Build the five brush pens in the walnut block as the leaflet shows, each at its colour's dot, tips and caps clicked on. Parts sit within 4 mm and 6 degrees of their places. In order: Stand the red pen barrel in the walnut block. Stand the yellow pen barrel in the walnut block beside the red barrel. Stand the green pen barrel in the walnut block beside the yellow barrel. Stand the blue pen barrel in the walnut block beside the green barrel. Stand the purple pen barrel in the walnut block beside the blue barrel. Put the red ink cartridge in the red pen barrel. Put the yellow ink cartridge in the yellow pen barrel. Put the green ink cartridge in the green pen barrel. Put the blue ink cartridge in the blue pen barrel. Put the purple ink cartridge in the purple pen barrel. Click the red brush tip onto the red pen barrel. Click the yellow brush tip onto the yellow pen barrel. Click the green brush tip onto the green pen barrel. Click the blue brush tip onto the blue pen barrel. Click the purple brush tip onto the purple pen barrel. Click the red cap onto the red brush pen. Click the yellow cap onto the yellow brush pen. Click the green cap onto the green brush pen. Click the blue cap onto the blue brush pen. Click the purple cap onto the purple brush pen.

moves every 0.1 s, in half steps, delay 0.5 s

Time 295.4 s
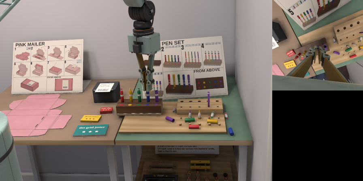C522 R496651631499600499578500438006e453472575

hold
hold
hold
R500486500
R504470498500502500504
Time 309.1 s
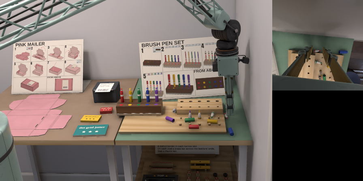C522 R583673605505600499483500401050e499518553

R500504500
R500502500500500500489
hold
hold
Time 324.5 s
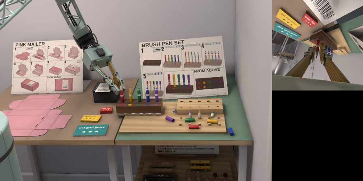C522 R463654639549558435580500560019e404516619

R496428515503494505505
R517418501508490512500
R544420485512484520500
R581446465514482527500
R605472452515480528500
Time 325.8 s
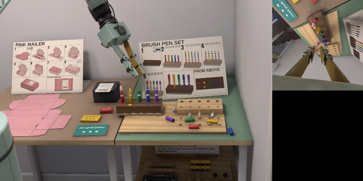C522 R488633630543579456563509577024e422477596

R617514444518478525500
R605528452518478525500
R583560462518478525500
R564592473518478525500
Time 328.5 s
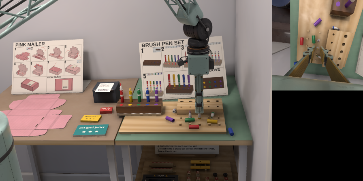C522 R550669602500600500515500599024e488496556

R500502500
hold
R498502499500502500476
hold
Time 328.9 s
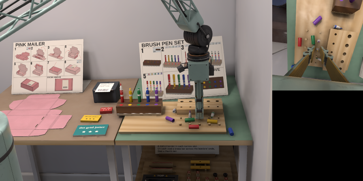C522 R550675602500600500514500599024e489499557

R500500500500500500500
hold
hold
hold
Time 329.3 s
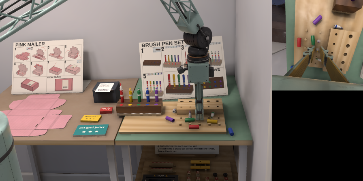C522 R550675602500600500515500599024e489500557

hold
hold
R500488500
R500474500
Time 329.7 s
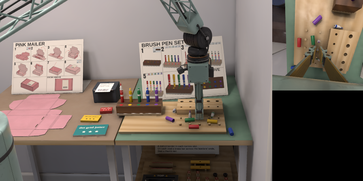C522 R550675602500600500515500599013e489500557

R496444502500498500500
R491420505500494500500
R484390510499490502500
R474378512497488503500
R458390520497486503500
R436414527497484503500
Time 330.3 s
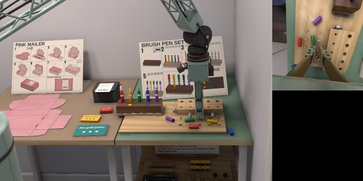C522 R549672602500600500515500599013e488495556

R409450541497484503500
R387476549497484503500
R374496554497484503500
R373500556497484503500
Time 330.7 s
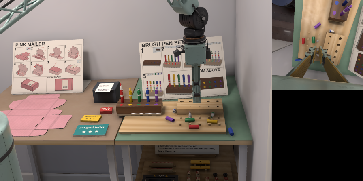C522 R546650604501600501508499600013e479477553

R372500555499484504500
R370500556502484504500
R370500556502484504500
R374500554500484503500
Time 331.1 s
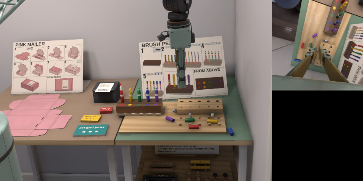C522 R529640611501600500498500600013e469469557

R390506549499486504500
R410512540499490504500
R443514525502494504500
R471514513502496504500
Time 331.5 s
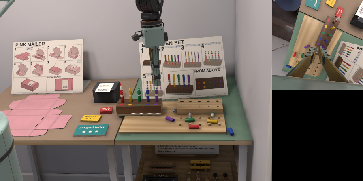C522 R503640622501600500486501599013e454464566

R492510504
R500508500
R500506500
R500502500
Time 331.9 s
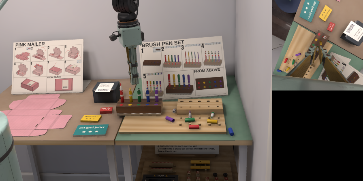C522 R478642633501600499476502597013e439462576

hold
hold
hold
hold
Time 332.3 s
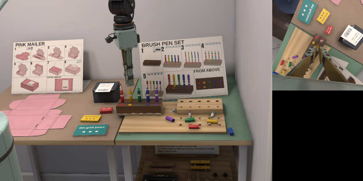C522 R476644634500600499475500597013e439463576

hold
R500502500
R500508500
R500512500
R500512500
R500510500
R500510500
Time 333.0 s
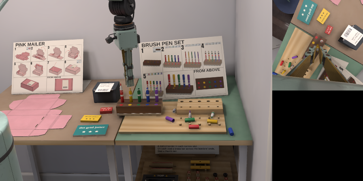C522 R476644634500600500475500597013e439463577

R500512500
R500512500
R499512502
R499512502
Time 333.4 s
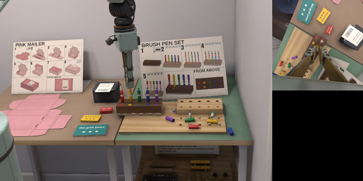C522 R476646634500600499475500597013e440464577

R500512500
R498512499
R498512499
R498514499
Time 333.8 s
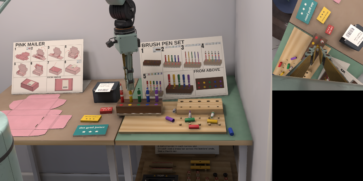C522 R476649634500600500475500597013e441466579

R500518500
R498518499
hold
hold
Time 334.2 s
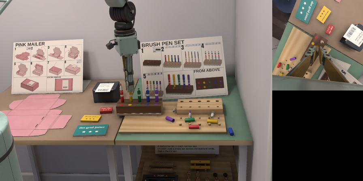C522 R476650634500600500475500597013e441467579

R498510499
R498502499500500500510
R498502499500500500506
hold
hold
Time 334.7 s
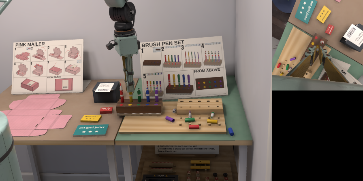C522 R476651634500600500475500597013e441468579

hold
hold
hold
R500488500
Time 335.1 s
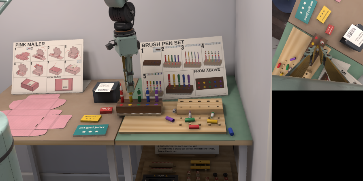C522 R476651634500600500475500597019e441467579

R502474501
R503450500501502498500
R507436498503506497500
R520434491505514491500
R540448483507524488500
R563470477513534485500
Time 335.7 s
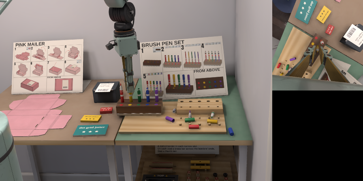C522 R476649634500600500475500597019e440466578

R582486470517540483500
R592498467521544484500
R594500468524546486500
R593498466527546489500
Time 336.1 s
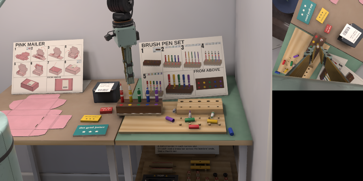C522 R478638633503600502479498598019e438458573

R591498466528544492500
R581500471527538496500
R570498478524532499500
R569496479523530501500
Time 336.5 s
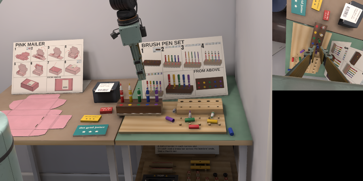C522 R495635627516598513510486598019e443453564

R574494476526532503500
R581496471530534507500
R585498469535536511500
R588498469538538513500
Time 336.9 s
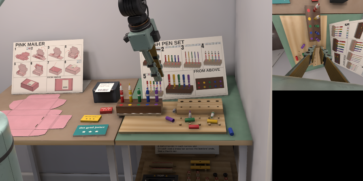C522 R510635621525594523534469589019e450453558

R591500469540538515500
R585498469538534516500
R582500469539532519500
R582506470539530522500
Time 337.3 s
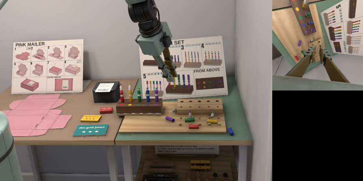C522 R526634615529589534555455570019e462455548

R569520477538528526500
R556538479537526531500
R543560486536522532500
R532576490535520537500
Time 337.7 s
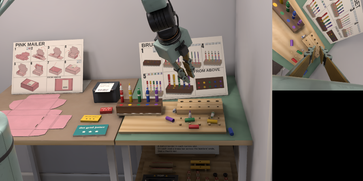C522 R541634610530583547574448543019e473459540

R525582492533518538500
R525582492532516540500
R520578491529512537500
R516572493523508532500
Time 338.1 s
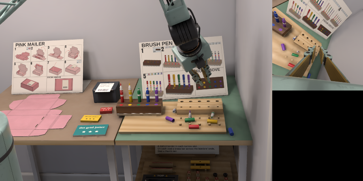C522 R556638605526575561589457514019e488469529

R511554493516506521500
R505536497510504510500
R504520498
R502510501
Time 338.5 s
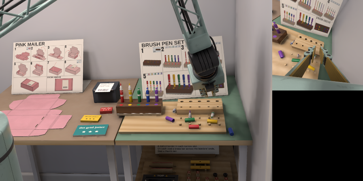C522 R562655603514565575599486493019e507495521

hold
R500502500
hold
hold
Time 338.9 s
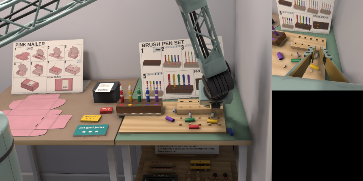C522 R563665602508559580599501489019e513507518

hold
hold
hold
R500508500
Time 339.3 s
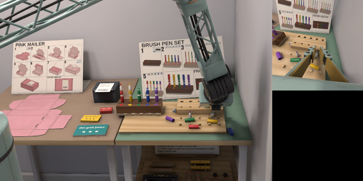C522 R564666602509559580599500489019e513508518

R500516500
R502526501
R502530501
R502528501
R500522500
R498514499
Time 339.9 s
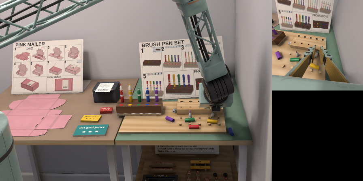C522 R564668602509559580599500489019e514509519

R500508500
R500504500
hold
R500500500500502500490
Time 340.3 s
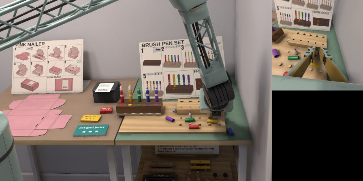C522 R564673602509559581599500489019e515513519

hold
hold
R500500500
hold
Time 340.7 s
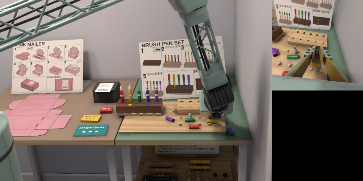C522 R564675602509559580599500489019e516515519

R500500500500500500497
hold
hold
hold
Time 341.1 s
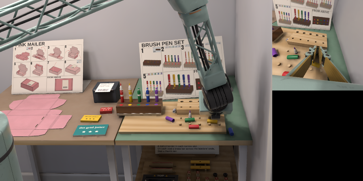C522 R564675602509559580599500488011e515515519

hold
R500492500
R496482499500498500500
R478472492500494500500
R456470481500486500500
R425480469500478500500
R402490458500470500500
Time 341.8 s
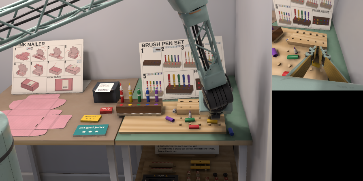C522 R564674602509559580599500488010e515515519

R386498455500466503500
R383500453500464503500
R383504453500464503500
R392508455499464504500
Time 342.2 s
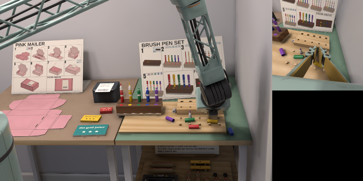C522 R558669599505559581600499494010e514510518

R414516465499470504500
R439524476499476504500
R466526488501484506500
R487522494
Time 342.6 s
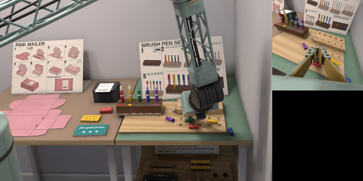C522 R532669589487559580598498517010e514504512

R498514499
R500508500500498500508
R500504500
hold
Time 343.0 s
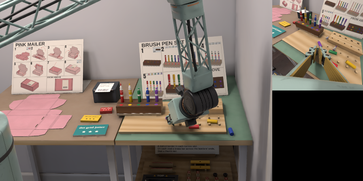C522 R519672583475559577595499531010e516507511

hold
hold
hold
R500492500
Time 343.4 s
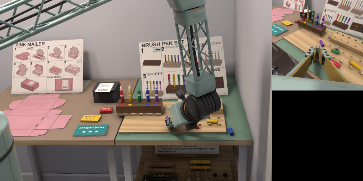C522 R519675583473559576594500533019e516510511

R499484502500500500504
R497470503506500502500
R498462506512500505500
R499464507516500506500
R498474509518500507500
R498492506515500507500
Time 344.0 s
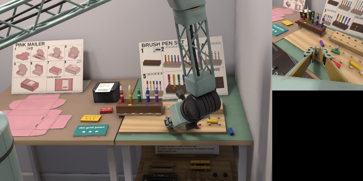C522 R519674583473559576594500533019e516509511

R497504503
R499508502
R500506503503500500500
R500504500
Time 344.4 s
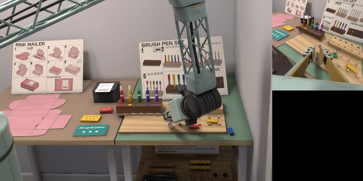C522 R518666585472551581594500533023e516508509

hold
hold
hold
hold
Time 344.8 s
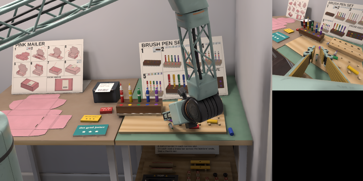C522 R518667585471547583594500533023e518512508

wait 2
R500506503500506500500
R500512503500512500500
R500522500500512500500
R501530498500510500500
R503530500
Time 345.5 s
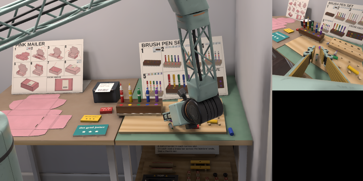C522 R518667585471547583594500533023e518512508

R500524500
R500514500
R500508500
hold
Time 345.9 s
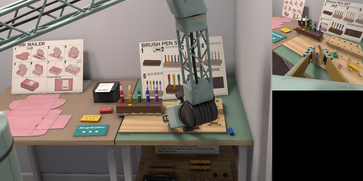C522 R518671585477547585597500526023e519515508

R500500500500500500477
hold
hold
hold
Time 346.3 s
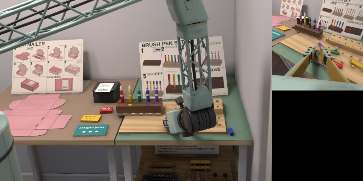C522 R518675585477547585597500525023e520519508

hold
hold
hold
hold
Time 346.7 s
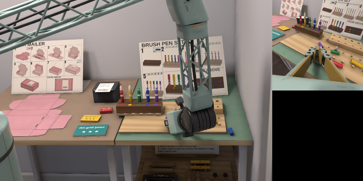C522 R518675585477547585597500525012e520519508

R500490500498500499500
R499478502
R499462504491504495500
R499450507481506492500
R498444509470508486500
R497446510461508481500
R495450509457508480500
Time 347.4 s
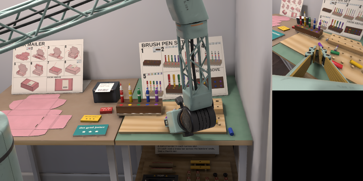C522 R518673585478547585597500525012e519516508

R495446509454508477500
R495442509452510476500
R495438512451510475500
R491440514448512475500
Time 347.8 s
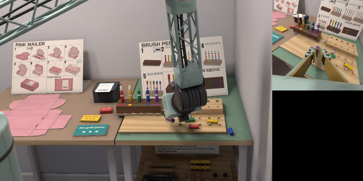C522 R518664587486559579598496520012e513501512

R488446521448512475500
R482460532447512477500
R476478545450510479500
R474490554453512482500
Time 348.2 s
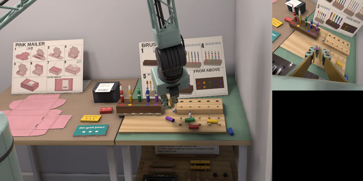C522 R517653589501580560598486517012e494474524

R473494561453514485500
R469492565455516489500
R467494568456518490500
R464498566458522494500
